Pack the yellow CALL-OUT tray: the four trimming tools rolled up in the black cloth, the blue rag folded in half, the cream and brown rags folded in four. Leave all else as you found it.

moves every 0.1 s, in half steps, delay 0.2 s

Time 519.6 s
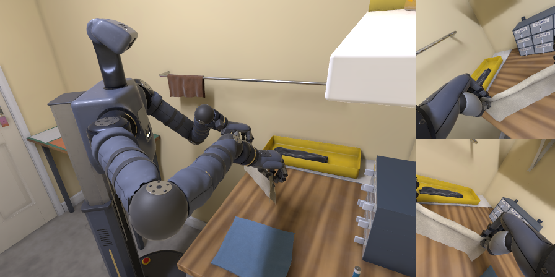C526 R544620413522596519595475519000t513541624i521550626m503551625r488550620l472560609e477571329 L532620461528596493407525474000t513459624i519447626m504449626r488451620l473450608e478629523

B500500428
B500500433
B500500438
B500500443
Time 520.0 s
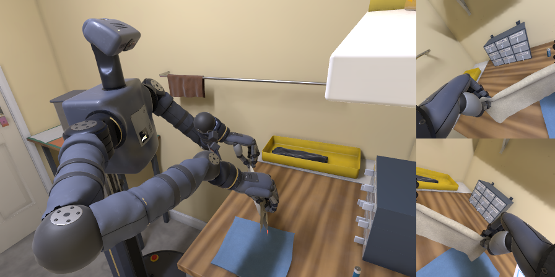C526 R531620383526596514597474497000t513541624i521550626m503551625r488550620l472560609e446571317 L531620433526596487403525496000t513459624i519447626m504449626r488451620l473450608e493629505

R501500502 B500500450
B500500457
R501500502 B500500464
L501500504 B500500471
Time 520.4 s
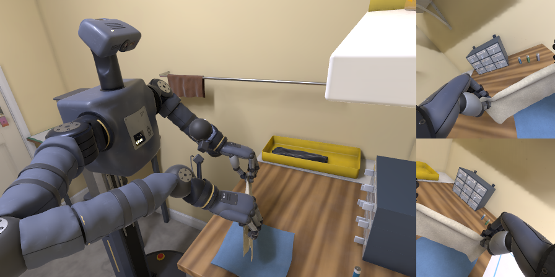C526 R518620364528596509595474481000t513541624i521550626m503550625r488550620l472560609e422571312 L526620413523596483404526512000t513459624i519447626m504449626r488451620l473450608e500629490

R501500504 Lm501508495 B500500479
B500500487
hold
hold
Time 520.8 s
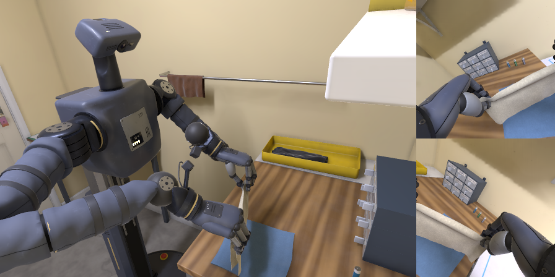C526 R510620356528596507593474473000t513541624i521550626m503550625r488550620l472560609e409571312 L522620404522596481405526520000t513459624i519447626m504449626r488451620l473450608e503629482

L501500502
hold
hold
hold
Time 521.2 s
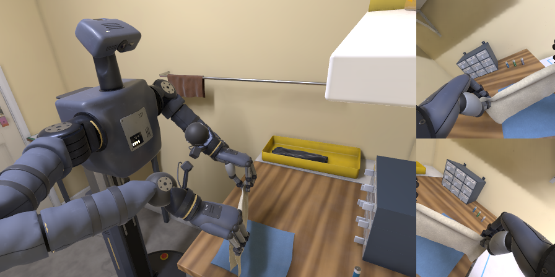C526 R510620356528596507593474473000t513541624i521550626m503550625r488550620l472560609e408571312 L522620404522596481405526520000t513459624i519447626m504449625r488451620l473450608e504629481

hold
hold
hold
R521500517500504500500 L524500514500504500500
R540502533500506500500 L549500529500506500500
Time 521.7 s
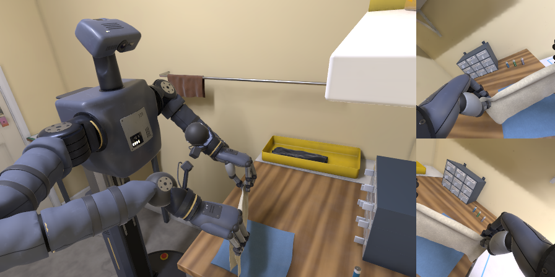C526 R510620356528596507593474473000t513541624i521550626m503550625r488550620l472560609e408571312 L522620404522596481405526520000t513459624i519447626m504449625r488451620l473450608e504629481

R550504543500506500500 L561502536500506500500
R550502543500508500500 L561504536500508500500
R546502540500508500500 L557502535500508500500
R543502538500508500500e574502524 L554502533500508500500
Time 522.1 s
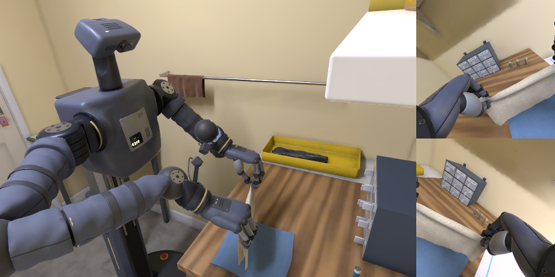C526 R517621361529596506592475469000t513541624i521550626m503550625r488550620l472560609e419572313 L531621408521596480406526523000t513459624i519447626m504449625r488451620l473450608e506629489

R544504540500508500500e573498526 L554502533500506500500
R546504542498508501500 L555504537500506500500e510486555
R546504542498506499500 L555506537498508499500
R544504542499506498500 L555504537498508499500
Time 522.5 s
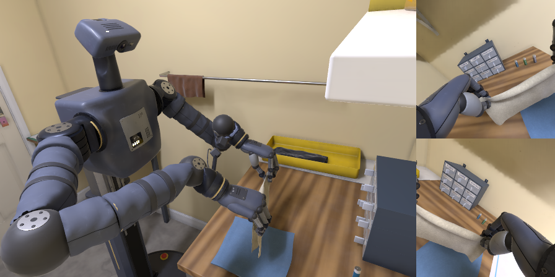C526 R527621370529596504590475464000t513541624i521551626m503550625r488550620l472560609e435573318 L543621416520596479408525529000t513459624i519447626m504449625r488451620l473450608e508627500

R540504543500508500500 L553504538500506500500
R542504543500508500500 L553502538500506500500
R545506544500506500500 L556504539500506500500
R546504548499506498500e556506547 L556506541499506498500
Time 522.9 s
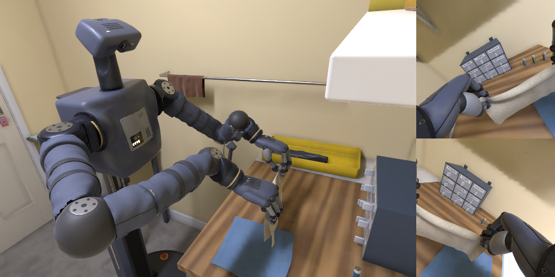C526 R537622379529596502588475459000t513541624i521551626m503550625r488550620l472560609e449575326 L555622424519596478409525534000t513459624i519447626m504449625r488451620l473450608e509624511

R547504552499506498500e554502550 L557506545499506498500
R549506553499506498500e553502554 L560504548499506498500
R549506553499506498500 L563506550499506498500
R547506552499506498500 L562506548498506499500
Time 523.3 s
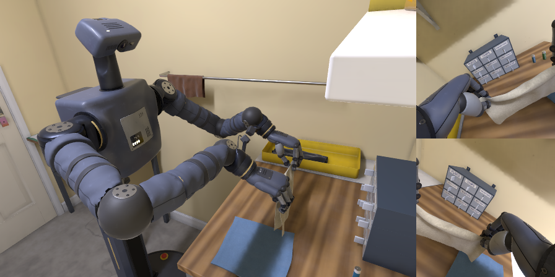C526 R547624390529596501586474455000t513541624i521551626m503550625r488550620l472560609e462576337 L567624433518596477411526538000t514459624i519447626m504449625r488451620l473450608e509621520

R543508547499506498500 L555508546498506499500
R538510542499506498500 L548510541500506500500
R528510536499506498500 L538510536499506498500
R518514528499506498500e520504538 L524514529
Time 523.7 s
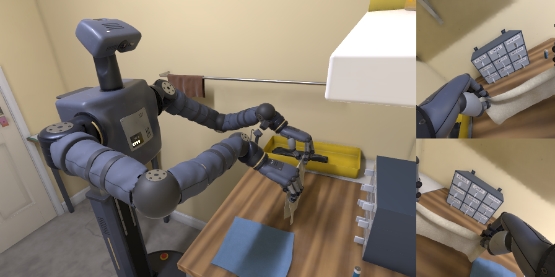C526 R558625401530595499583473451000t513541624i521551626m503550625r488550620l472560609e472578350 L581625444517595475413527542000t514459624i519447626m504449625r488451620l473450608e509617527

R496530526497504495500 L501530527497502495500
R478540526493502489500 L480542528495500489500
R469538525495502489500 L471540524495498489500
R472528520496502491500 L472530518494498491500
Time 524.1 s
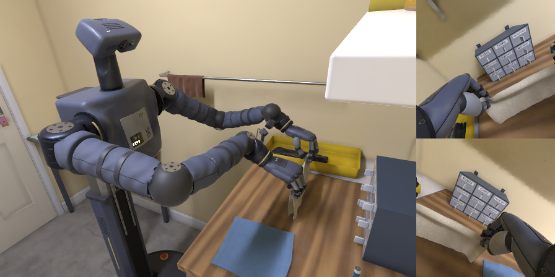C526 R562629408532595497581471448000t514541624i521551626m503550625r488550620l472560609e477580358 L586629451518595473415529544000t514459624i519447626m504449625r488451620l472450608e507616532

R473526515496502493500 L473524515496498493500
R472528513496500493500 L472526513496498493500
R472526513494500493500e500514508 L472526513496500493500
R473524515494502493500e504510514 L473526515496500493500
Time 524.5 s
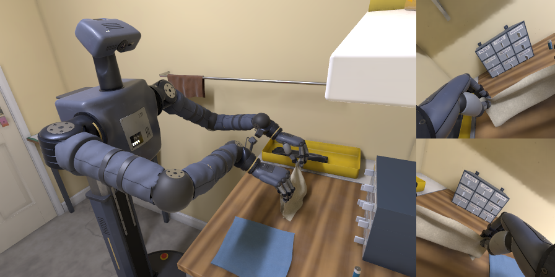C526 R555637413538592493578463448000t514541624i521551626m503550625r488550620l472560609e477586360 L580637455526592470417537542000t514459624i519447626m504449625r488451620l473450608e498620540

R473524517496502493500 L473524517496498491500
R473526517496502493500 L473526517496498493500
R473526515496502493500 L473524515496498493500
R473526515496500493500 L472524513496500493500
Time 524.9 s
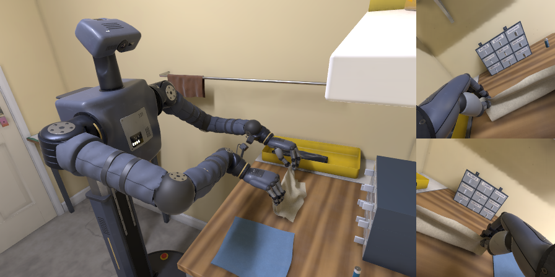C526 R550642416543589489575457449000t514541624i521551626m503550625r488550620l472560609e477590363 L575642458532589468419543540000t514459624i519447626m504449625r488451620l473450608e489623545

R473524515496500493500 L473526515496500493500
R471524516496502493500 L473524515496498493500
R471522516496502493500 L471522516496498493500
R471520516496502493500e501516518 L472520518497500495500
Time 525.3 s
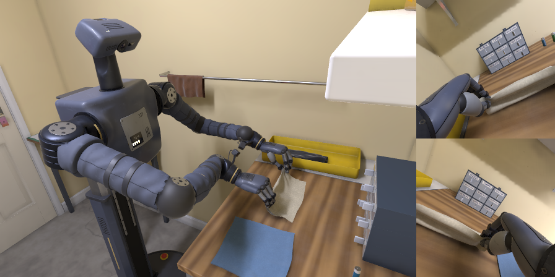C526 R544648419548586486572452450000t514541624i521551626m503550625r488550620l472560609e476595365 L569647462536586465421549538000t514459624i519447626m504449625r488451620l473450608e480626548

R472518518497500495500 L469518516497500495500
R470516518497500495500e494528516 L470516518497498495500
R468514519497502495500e485542512 L468516519497498495500
R470512518497502495500e483544513 L469512516497500495500
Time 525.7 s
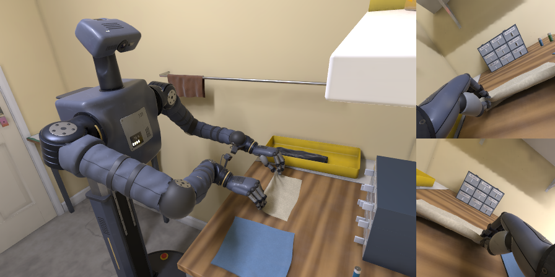C526 R538652423553583483569446451000t514541624i521550626m503550625r488550620l472560609e476599369 L563652465541583463424554536000t514459624i519447626m504449625r488451620l473450608e469629550

R480506511e489526507 L482508511
L495504503
hold
R501502498
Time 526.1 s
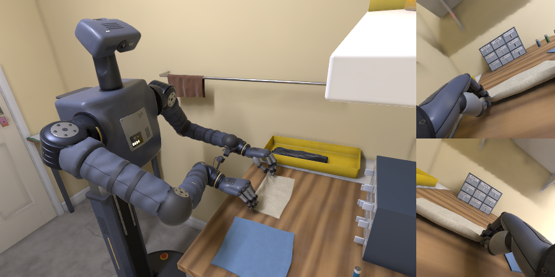C526 R532654426555581481567443452000t514541624i521550626m503550625r488550620l472560609e473607372 L557654469544581461425557534000t514459624i519447626m504449625r488451620l473450608e460630552

hold
hold
L499500498
hold
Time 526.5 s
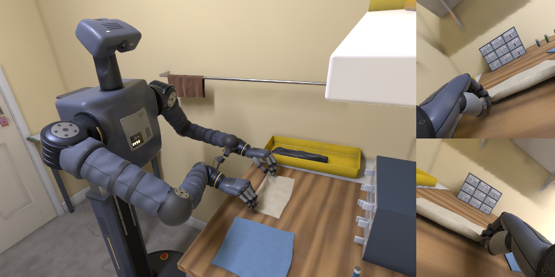C526 R532654426555581481567443452000t514541624i521550626m503550625r488550620l472560609e473607372 L557654469544581461425557534000t514459624i519447626m504449625r488451620l473450608e460630552

R499502498 L499500498
R498500499
R498500501
hold
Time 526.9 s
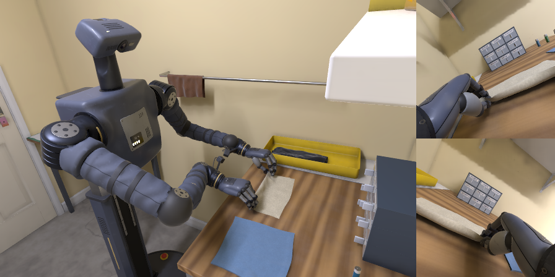C526 R532655426555581481567443452000t514541624i521550626m503550625r488550620l472560609e473607371 L557654468544581461425557534000t514459624i519447626m504449625r488451620l473450608e460631551

Rm502492496 Li500518492
R501498498t504520491i499489495m501495497r500502501 L502498499t504481492i501513494m501505497r500498501l500498501
R503496497t502507497i499498498m501501499r500504501l500499500 L503496497t501494498i500504498m500499499r500495501l500495501
R503496497t501494500i499508500m500509500r500510501l500503501 L503496497t500507501i498493500m500491500r500490501l500492500
R503496497t501496501i499505500m500506500r500505501l500500501 L503496497t500506501i498496499m500494500r500494501l500495500
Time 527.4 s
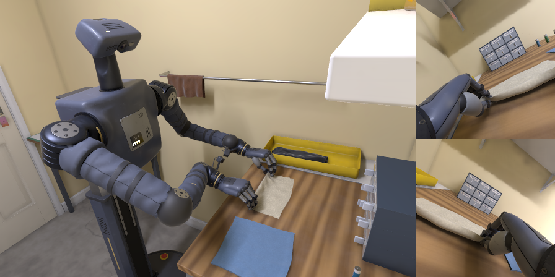C526 R532654426555581481567443452000t514541624i522551626m504550625r488550620l472560609e473607371 L557654468544581461425557534000t515458623i524448626m504449625r488450620l472449609e460631551

R505496497t502489501i500511499m500511500r500508501l500505500 L506496498t500513501i498491499m500490500r500491501l500493500
R505496497t501494501i500506500m500505500r500504500l500502500 L506496498t500506501i499496500m500496501r500497500l500495500
R503496495t500493500i500508500m500507500r500507500l500506500 L503496497t500507500i500493500m500493500r500493500l500492500
R501496498 Lm500496500l500493500
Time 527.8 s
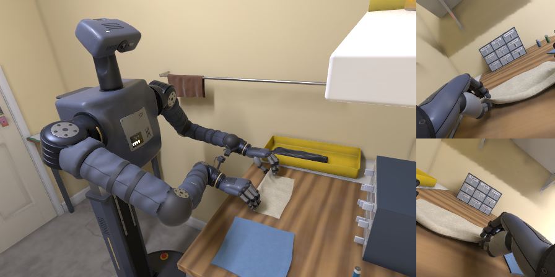C526 R533654425555581481567443452008t515535624i521558625m504559625r488559622l472561609e473607371 L558653468544581461425557534009t515465624i521441625m504441625r488441622l473441609e462631551

R493496504i500502500 L493496504
R482498511 L482496511
R475498515l500501500 L477496514
R475496515e493516506 L475498515
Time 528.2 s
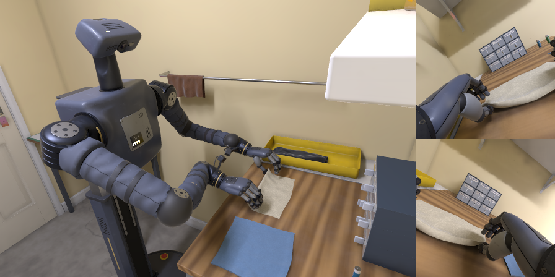C526 R533653425555581481567443452022t515529624i521565625m504566625r488565622l472567609e473606370 L558653468544581461425557534022t515471624i521435625m504435625r488434622l473432609e462630551

R477498514e491520504 L477498514
R478500512e491518504 L478498512
R486498508e493512504 L487498507
hold
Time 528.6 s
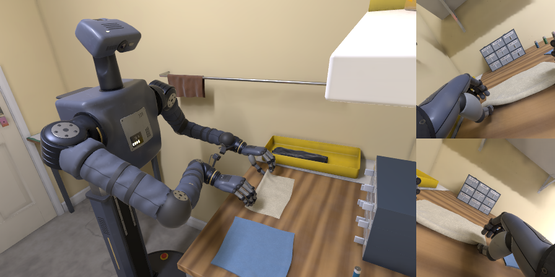C526 R528652428555581481567443452022t515528624i521565625m504566625r488566622l472568609e472610372 L553652471544581461425557534022t515472624i521435625m504434625r488434622l473432609e456629554

L500500500
hold
hold
hold
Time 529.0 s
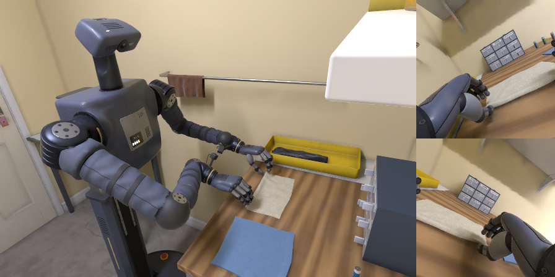C526 R526652429555581481567443452022t515528624i521565625m504566625r488566622l472568609e471611372 L551652472544581461425557534022t515472624i521435625m504434625r488434622l473432609e454628555

R489498505504498507500i500501500 L489500505504500507500
R482496509508496514500t500499500m500501500r500501500l500501500 L482496509508502514500t500501500i500499500m500499500r500499500l500499500e521464532
R484484502510496516500i500501500 L485480500511504518500e545454536
R493472489510496516500t500498500i500502500m500501500r500502500l500502500 L492466486511504518500t500502500i500498500m500498500r500498500l500498500e560460524
